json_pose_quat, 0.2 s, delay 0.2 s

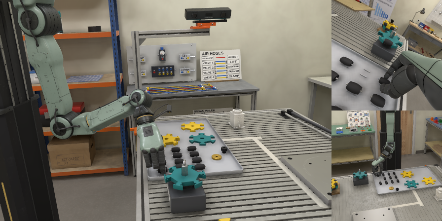R 530 -118 26, 17 4 -98, 23 -97 0, 8, tips 20 37 148, 21 75 150, 8 53 89, -13 49 80. Base. Camera 687 -980 517, -15 94 -30, 99 14 -4
{"arm": {"position": [0.530, -0.118, 0.026], "rotation": [0.010, -0.989, -0.118, -0.088], "gripper": 0.008, "thumb": [0.020, 0.037, 0.148], "index": [0.021, 0.075, 0.150], "middle": [0.008, 0.053, 0.089], "ring": [-0.013, 0.049, 0.080]}, "base": [0.000, 0.000, 0.000]}

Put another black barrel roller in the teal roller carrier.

{"arm": {"position": [0.530, -0.118, 0.028], "gripper": 0.000, "thumb": [0.021, 0.049, 0.145], "index": [0.023, 0.064, 0.147], "middle": [0.008, 0.053, 0.082], "ring": [-0.013, 0.049, 0.074]}}
